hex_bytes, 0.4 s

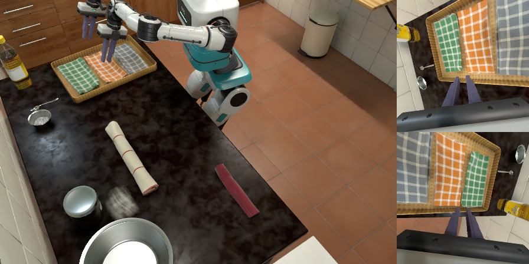R -573 996 1482, -35 91 -24, -74 -42 -52, 20. L -442 996 1294, -35 90 -25, 74 43 52, 20. Base. Camera 1897, 0 77 64, 100 0 0

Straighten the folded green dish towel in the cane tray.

7FC7286CC86780280188C7E48D76C37898127F8884800800800
